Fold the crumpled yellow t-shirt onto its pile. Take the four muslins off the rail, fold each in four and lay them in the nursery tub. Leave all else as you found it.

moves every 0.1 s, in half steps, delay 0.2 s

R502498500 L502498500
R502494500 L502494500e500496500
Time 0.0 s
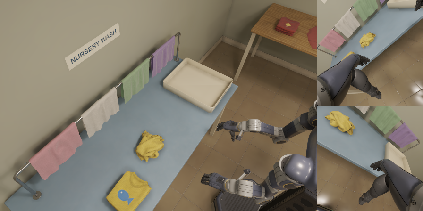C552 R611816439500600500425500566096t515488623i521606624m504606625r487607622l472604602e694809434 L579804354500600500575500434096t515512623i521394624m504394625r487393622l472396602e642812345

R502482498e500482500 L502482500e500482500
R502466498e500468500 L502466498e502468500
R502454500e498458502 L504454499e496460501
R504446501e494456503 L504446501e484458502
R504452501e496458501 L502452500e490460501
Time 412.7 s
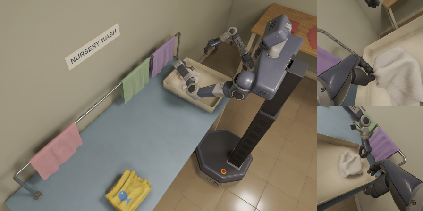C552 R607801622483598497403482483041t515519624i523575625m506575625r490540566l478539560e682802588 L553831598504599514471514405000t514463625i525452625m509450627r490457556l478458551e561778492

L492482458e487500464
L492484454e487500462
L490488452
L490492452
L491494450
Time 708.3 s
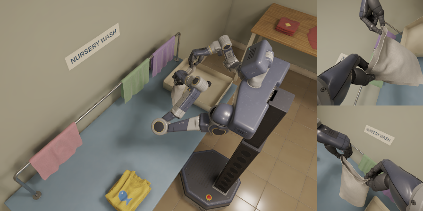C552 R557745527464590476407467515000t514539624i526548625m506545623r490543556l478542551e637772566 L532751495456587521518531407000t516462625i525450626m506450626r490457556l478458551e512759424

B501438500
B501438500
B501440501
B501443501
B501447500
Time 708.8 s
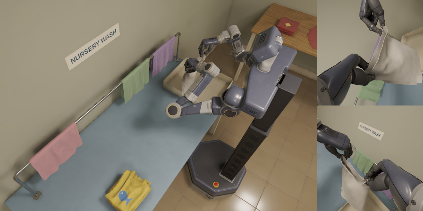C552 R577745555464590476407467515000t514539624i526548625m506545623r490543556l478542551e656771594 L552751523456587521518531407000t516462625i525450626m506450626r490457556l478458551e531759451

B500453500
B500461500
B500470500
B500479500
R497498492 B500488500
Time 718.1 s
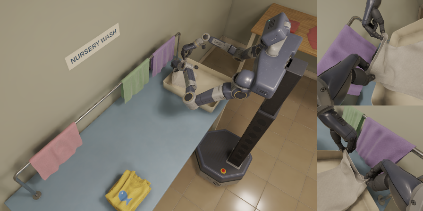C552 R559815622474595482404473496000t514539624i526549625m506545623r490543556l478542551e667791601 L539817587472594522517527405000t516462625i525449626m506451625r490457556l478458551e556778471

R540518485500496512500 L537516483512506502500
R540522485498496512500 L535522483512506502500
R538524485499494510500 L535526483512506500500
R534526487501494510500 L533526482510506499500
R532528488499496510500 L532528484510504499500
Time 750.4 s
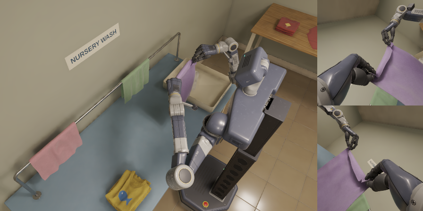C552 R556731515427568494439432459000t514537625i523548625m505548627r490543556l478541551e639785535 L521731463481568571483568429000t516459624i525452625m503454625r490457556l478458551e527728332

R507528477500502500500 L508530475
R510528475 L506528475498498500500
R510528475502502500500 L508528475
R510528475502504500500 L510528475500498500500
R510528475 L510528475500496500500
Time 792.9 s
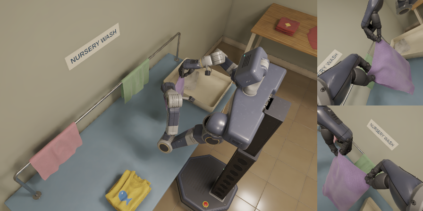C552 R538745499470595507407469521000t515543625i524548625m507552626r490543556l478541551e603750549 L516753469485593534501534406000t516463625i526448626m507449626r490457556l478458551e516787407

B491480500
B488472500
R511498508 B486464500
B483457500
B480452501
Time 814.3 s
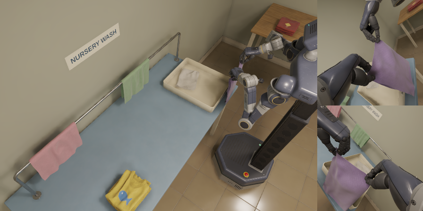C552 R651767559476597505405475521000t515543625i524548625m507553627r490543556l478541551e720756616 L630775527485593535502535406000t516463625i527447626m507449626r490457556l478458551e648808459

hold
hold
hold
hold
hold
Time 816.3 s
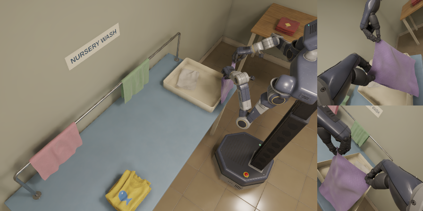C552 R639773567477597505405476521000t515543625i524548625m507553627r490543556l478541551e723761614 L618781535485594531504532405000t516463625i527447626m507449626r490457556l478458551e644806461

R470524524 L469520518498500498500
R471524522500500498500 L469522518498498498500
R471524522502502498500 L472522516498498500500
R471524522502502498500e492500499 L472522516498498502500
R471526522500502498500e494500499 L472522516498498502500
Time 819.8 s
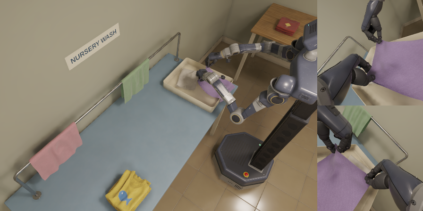C552 R601809593481598504404480521000t515543625i524548625m507553627r490543556l478541551e712771608 L583813559486596524513525404000t516463625i527447626m507449626r490457556l478458551e635802467

R481530518502498502500 L481524509502500500500
R481528518 L481524509
R481528520 L481524509502500500500
R479524519 L478522511
R477520521502498502500 L476516511502500502500
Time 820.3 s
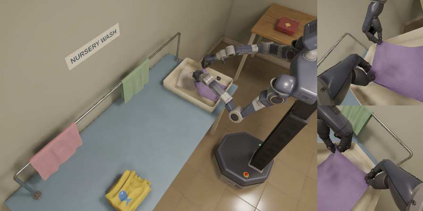C552 R595816597479598504404478520000t515543625i524548625m507553627r490543556l478541551e708772606 L578820563486596524513526404000t516463625i527447626m507449626r490457556l478458551e633801469

R477514521 L476512511
R477510523 L476510513
R474508525 L474508515
R472506526500498500500 L472504516
R474504525 L474504515
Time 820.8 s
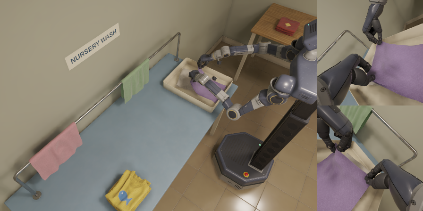C552 R588820602478597504404478519000t515543625i524548625m507553627r490543556l478541551e702771605 L571823568485596525513527405000t516463625i527448626m507449626r490457556l478458551e628797472

R483500518e480484501 L483502506
hold
hold
hold
R505500505502500500500 L501502496
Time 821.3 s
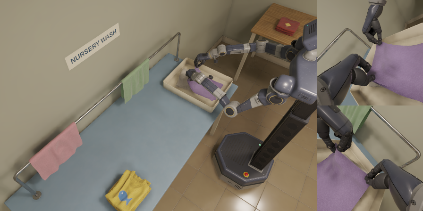C552 R583820604478598503404478518000t515543625i524548625m507553627r490543556l478541551e698768605 L567823570485596525513527405000t516463625i527447626m507449626r490457556l478458551e625795475

hold
R499500510 L496500501
R494500517 L491498509
R491498521 L486498514
R489498521 L484500514
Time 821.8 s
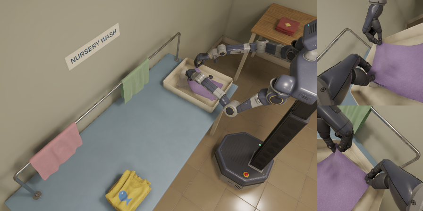C552 R583820606478598503404478517000t515543625i524548625m507553627r490543556l478541551e697768605 L566823572485596525513527405000t516463625i527448626m507449626r490457556l478458551e624794476

R489498521 L484500514
R491498521 L486500514
R494498517 L490498511
hold
hold
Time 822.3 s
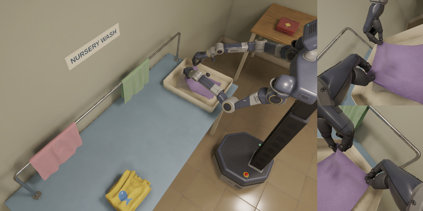C552 R579820610478598503404478517000t515543625i524548625m507553627r490543556l478541551e694766604 L562823577485596525513527405000t516463625i527448626m507449626r490457556l478458551e621790480

hold
hold
L501502496
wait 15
R523494493501498504500 L518494484504502501500
R543488482503494506500e548510517 L536488475506502501500
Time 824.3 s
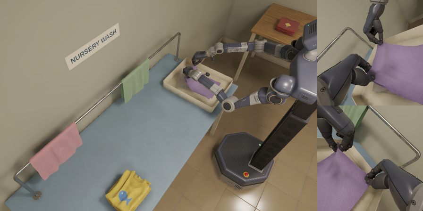C552 R579820610478597503404478517000t515543625i524548625m507553627r490543556l478541551e694766604 L562823577485596525513527405000t516463625i527448626m507449626r490457556l478458551e621789481

R552490477503492508500e554514516 L544490472506502503500
R552494477501492508500e555516512 L542494472506502503500
R549500479501492508500 L540502471506504501500
R548508476501492508500 L538506473508504501500
R548514476501492506500 L540512473508502501500
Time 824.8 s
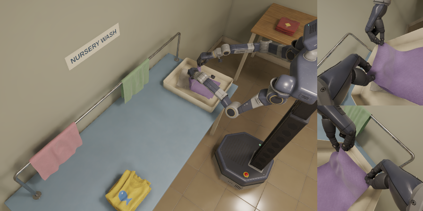C552 R591818604470595503405470510000t515543625i524548625m507553627r490543556l478541551e709771607 L572820571484594531511533406000t516463625i527448626m507449626r490457556l478458551e629798473

R548516476501492506500 L540518473506502501500
R548518476501492508500 L540520473506502501500
R546522476501492508500 L538520473506502501500
R544522476499492506500 L538522475506502501500
R543524478499492506500e543502498 L536522477506502503500
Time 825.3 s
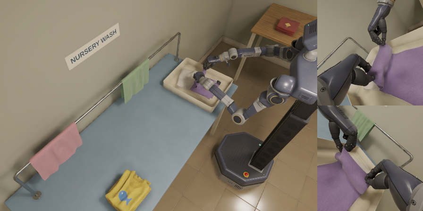C552 R603822597463593502407463503000t515543625i524548625m507553627r490543556l478541551e724779605 L583825565483591537509539408000t516463625i526448626m507449626r490457556l478458551e641805465

R543526478501492508500e543500498 L536524477506502503500
R543526478501492508500e541502496 L536524477506502501500
R544526476499492506500e539498497 L536524477506502501500
R543528478499494506500e534490503 L536526477506502501500
R543530478499494506500e531484506 L536526477506502501500
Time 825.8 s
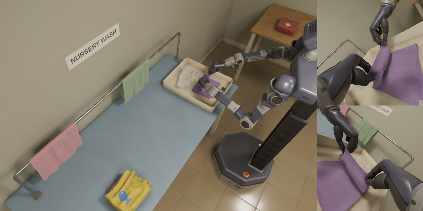C552 R614829591457590498410457497000t515543625i524548625m507553627r490543556l478541551e736781603 L592831559482589542507544411000t516463625i526449626m507449626r490457556l478458551e654809459

R543530478499492506500e527480508 L533526478506502503500
R541530479499492506500 L533528478506502503500
R541530479499494508500 L533528478506502501500
R541530479499494508500 L533528478504502501500
R539526479499494506500 L533526478504502501500
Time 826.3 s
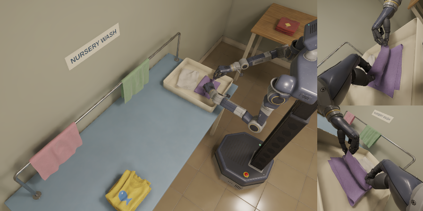C552 R624836585451587495413451491000t515543625i524548625m507553627r490543556l478541551e743777604 L602839554481586547505549413000t516463625i526449626m507449626r490457556l478458551e667810455

R524516487500496502500 L520516487504502501500
R509506495500498500500
hold
hold
L503498496
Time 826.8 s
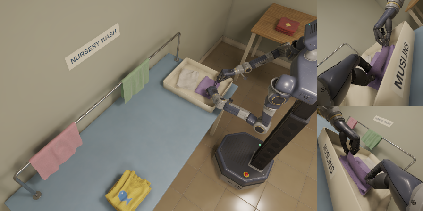C552 R630840582449586493415448489000t515543625i524548625m507553627r490543556l478541551e744774605 L606843551481585550504551414000t516463625i526449626m507449626r490457556l478458551e672810454

Rt502515494i498495498 Lt501483494i495510496
R504496499t501504498i500504501m499500498r500499502l500499501 L503496496t500493497i498501499m499498498r500501502l500501501
R504494499t500485500i502519502m500516499r500499504l501498505 L501496494t500511500i500485501m500482500r500502506l501502505
R505494497t500474500i502529501m500525499r500498508l501497506 L503494494t500522500i499476500m500477500r500503507l500501505
R505494497t500473500i500525499m500523499r500498507l501499507 L503494494t500523500i499476499m500476500r500501507l500501504
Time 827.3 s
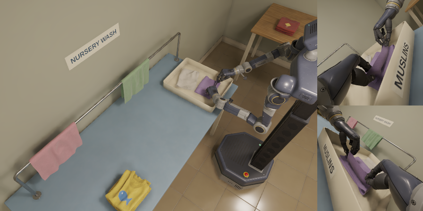C552 R630840582449586493415449489000t515541624i524553627m507557626r490542558l478540552e745774605 L606842551481585549504551414004t515463624i525445626m506443625r490459558l478459553e673810454

R505494497i499515498 L503494494m500487500
R505494497m500504500r500500502 L503494494i499494499r500500502l500500502
R504494499t500498500r500500501 L503494494t500501500r500500501
R504494499 L503494494l500500502
R505494497 L503496494l501501502
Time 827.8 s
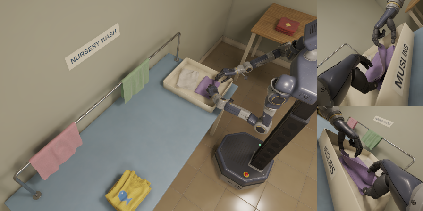C552 R631839582449586493415449489050t515514624i524579625m507580625r490541565l479539559e746773605 L607841550481585550504551414050t515486624i524421625m507421625r490460565l478460558e674809453

R505494497 L503496496
L503496496
hold
hold
hold
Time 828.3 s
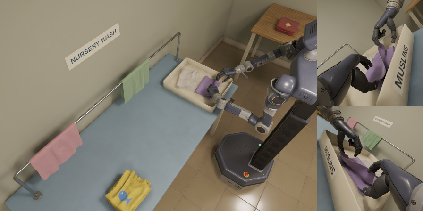C552 R632838582449586493415449489050t515514624i524579625m507580625r490541566l479539559e747773605 L607840549481585550504551414050t515486624i524421625m507421625r490460566l479461560e675809453

hold
hold
R499498496
R499498494
hold
hold
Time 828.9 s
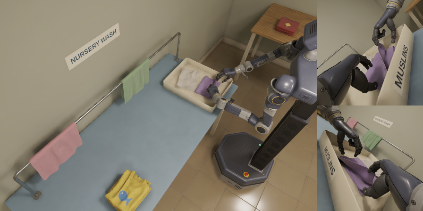C552 R631838582449586493415449489050t515514624i524579625m507580625r490541566l479539559e747773605 L607840549481585550504551414050t515486624i524421625m507421625r490460566l479461560e675809453

hold
Ri498507500m498496500
Ri498504500
Ri498503500m498495500
Ri498501501m499496500
hold
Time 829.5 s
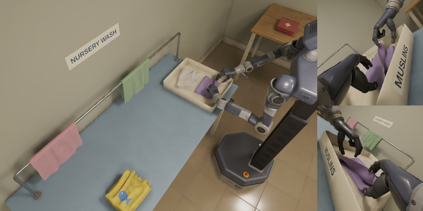C552 R631838582449586493415449489050t515514624i522583625m505576625r490541566l479539559e747774605 L607840549481585550504551414050t515486624i524421625m507421625r490460566l479461560e675809453

Ri499501500
Ri500503500
hold
Ri500502500
Ri500501500
hold
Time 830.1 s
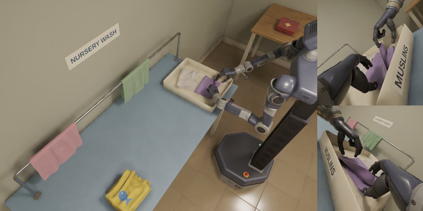C552 R631838582449586493415449489051t515514624i521587626m504573625r490541566l479539559e747774605 L607840549481585550504551414050t515486624i524421625m507421625r490460566l479461560e675809453

hold
hold
R494472499501502494500t500495500i503497500m502512500 L493472495496500501500t500504500i500496500m500496500
R488444500502506486500t500491500i503501500m502516500 L487444492492502503500t500509500i500491500m500491500
R488434498502508484500 L483436490492502503500
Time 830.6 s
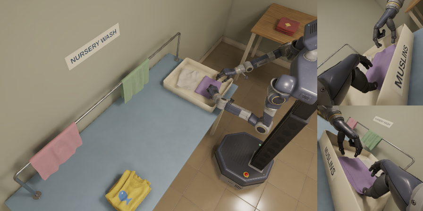C552 R631836582451587494414450489053t515513624i522587626m505576626r490541566l479539559e748774604 L607838549481585548504550413052t515486624i524420625m507420625r490460566l479461560e674809453

R488436500502506484500e499530478 L484438488492502503500
R489438505506504485500e481506503 L480440485491506505500
R489440509510500485500e473490520 L476440483493508509500t500501500
R492440511514496486500e467468536 L475438476496512514500
R494438511516492484500e463448547 L474438472498514518500
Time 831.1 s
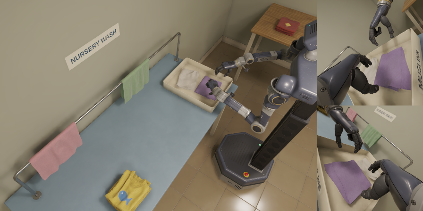C552 R628818584464593500407464491068t515505624i524588626m506589625r490541566l479539559e747780601 L601821545478588542497543410068t515495624i524412625m507412625r490460566l479461560e666810456

R496444514518490484500e463440547 L472446470497516520500
R498456514520488489500 L474458472497516520500
R500474514516486498500 L475476476500514518500
R502490512513482506500 L479492479502514514500
R504500513512478514500 L480500481505514511500
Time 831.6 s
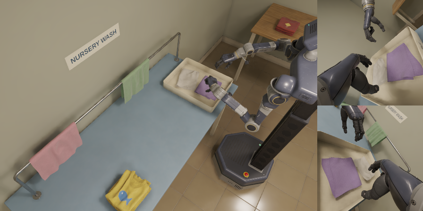C552 R627806588473596512406477477068t515505624i524588626m506589625r490541566l479539559e740766611 L593808538469584544477539411068t515495624i524412625m507412625r490460566l479461560e657809457

R505502511512476518500 L480500481507512511500
R505502511512476518500 L480500481507512511500
R502502512512476518500 L482500481507514509500
R502502514512478518500e516490500 L482502483507512509500
R504502515512478518500e523546477 L482500483507512509500
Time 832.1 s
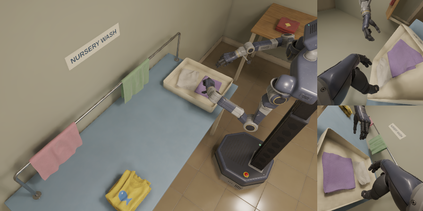C552 R627806592456589515418467453068t515505624i524588626m506589625r490541566l479539559e745757613 L587808534467578553462540417068t515495624i524412625m507412625r490460566l479461560e654809457

R505502511512476518500 L484500486507512511500
R505502511513476520500 L486500486507512511500
R505504511513476520500 L488500486507512509500
R503506510512476518500 L488500488507514509500
R503506510512476518500 L487500490507514511500
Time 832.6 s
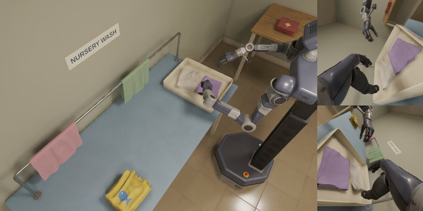C552 R627807596438577513437461433068t515505624i524588626m506589625r490541566l479539559e751775603 L583808531466571562449541425068t515495624i524412625m507412625r490460566l479461560e650808457

R505506511514476518500 L487500490507512511500
R507508511514476518500 L491500493507512511500
R505508509512478518500e483516492 L495500495507512511500e483494492
R503504505507486511500e488506498 L499500496
R502502500504494503500
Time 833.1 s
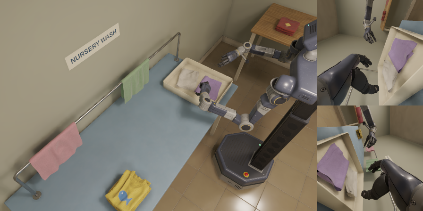C552 R628808599423564506460460417068t515505624i524588626m506589625r490541566l479539559e748785596 L580808529467563570436540435068t515495624i524412625m507412625r490460566l479461560e645807456

hold
hold
R502498498
B502503500
B506509500
B512516500
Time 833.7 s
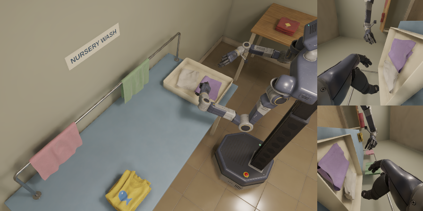C552 R628808599423563504463461416068t515505624i524588626m506589625r490541566l479539559e747785596 L580808529467563571435539435068t515495624i524412625m507412625r490460566l479461560e644807455

B516522500
B521529501
B525535501
B528539500
B531543500
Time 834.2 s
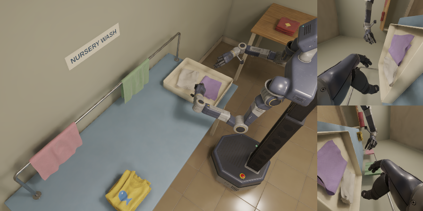C552 R614809594423563504463461416068t515505624i524588626m506589625r490541566l479539559e730785590 L566808524467563570435539435068t515495624i524412625m507412625r490460566l479461560e628807450

B535548501
B537551501
B538554501
B539555501
B540556501
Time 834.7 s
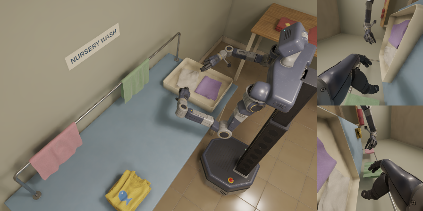C552 R584809583423563504463461416068t515505624i524588626m506589625r490541566l479539559e699785579 L536808513467563570435539435068t515495624i524412625m507412625r490460566l479461560e597807438

B541556501
B540555500
B538553500
B537551501
B535548501
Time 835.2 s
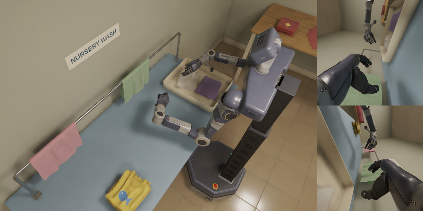C552 R547809570423563504463461416068t515505624i524588626m506589625r490541566l479539559e663785566 L499808499467563570436540435068t515495624i524412625m507412625r490460566l479461560e562807425

B531543501
B527539501
B524534500
B521528500
B516522500
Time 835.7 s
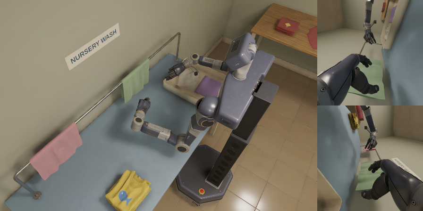C552 R518809559423563504464461415068t515505624i524588626m506589625r490541566l479539559e636785556 L471808488467563570436540434068t515495624i524412625m507412625r490460566l479461560e535807415

B511515500
B506508500
hold
hold
hold
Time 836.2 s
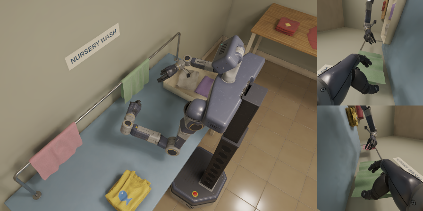C552 R508809555423563504464461415068t515505624i524588626m506589625r490541566l479539559e628785553 L460808484467563570436540434068t515495624i524412625m507412625r490460566l479461560e527807412

hold
hold
hold
hold
R502498498 L502498498
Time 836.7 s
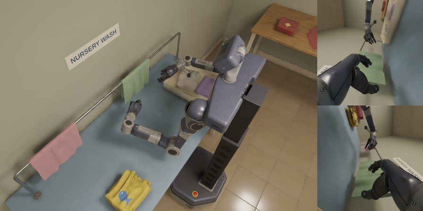C552 R508809555423563504464461415068t515505624i524588626m506589625r490541566l479539559e628785553 L461808485467563570436539434068t515495624i524412625m507412625r490460566l479461560e527807412

hold
hold
R489514505502496502500 L494512515502506502500t500498500i500501500m500501500
R478530511502492502500 L488526531503510506500t500493500i500503500m500503499r500500499l500500499
R474534515502490502500 L485530536503512506500t500497500i500502500m500501500r499500500l500500499
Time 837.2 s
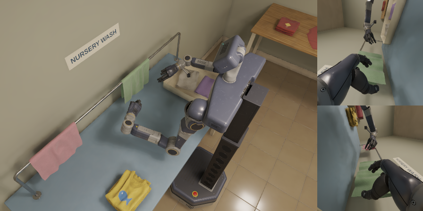C552 R508809556422563504464461415068t515505624i524588626m506589625r490541566l479539559e626785553 L460809485467563571435539435068t515495624i524412625m507412625r490460566l479461560e525806412

R472532514504490503500 L483528536503512506500t500501500l500500501
R472528512503492505500 L485526536505512509500t500502500r500500501l500500501
R470526510503492505500 L485524536505512509500
R468526510504492503500e445490515 L483522536503512506500
R466524513504492503500e443486516 L481522536503512506500
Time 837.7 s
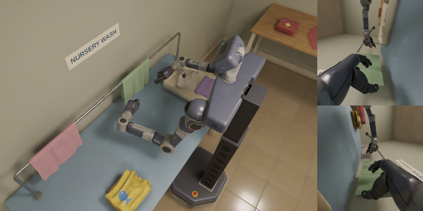C552 R500818559420561498473462412068t515505624i524588626m506589625r490541566l479539559e613787555 L456817496472558576425537444064t515493624i524414625m507413625r490460566l479461560e516803415

R466522513502492502500e440488512 L479520537503510506500
R464520511502494502500e439488506 L479518537503506505500
R460518509e439486502 L479516535502504502500
R459518506 L479516535
R457514506 L477514537
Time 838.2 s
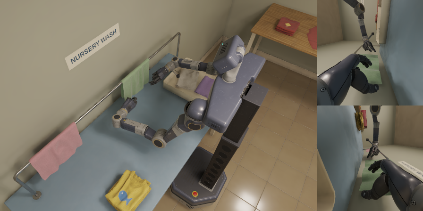C552 R489825563419559493481463409068t515505624i524588626m506589625r490541566l479539559e597783558 L450823507476555580419535453064t515492624i524414625m507413625r490460566l479461560e505795422

R457512504 L479514535
R473506502 L489506521
L497500506
hold
hold
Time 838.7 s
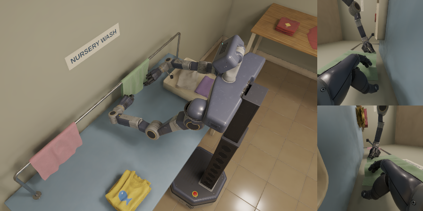C552 R479828564419559493481463409068t515505624i524588626m506589625r490541566l479539559e585780557 L444826515477555580419534453064t515492624i524414625m507413625r490460566l479461560e498788429

hold
R500500498
hold
hold
hold
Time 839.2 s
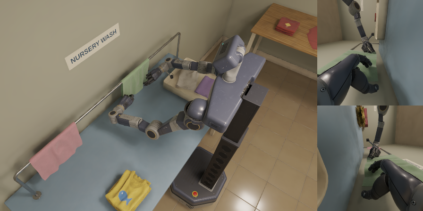C552 R479828564419559494480463409068t515505624i524588626m506589625r490541566l479539559e585780557 L444826515476555580419534453064t515492624i524414625m507413625r490460566l479461560e498788429

hold
hold
hold
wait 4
R502498498500490500500t500503500m500498500 L502500498500510500500t500498500i500503500m500503500
R502498500500482500500t500506500i500498500m500495500 L500500498500520500500t500495500i500505500m500505500
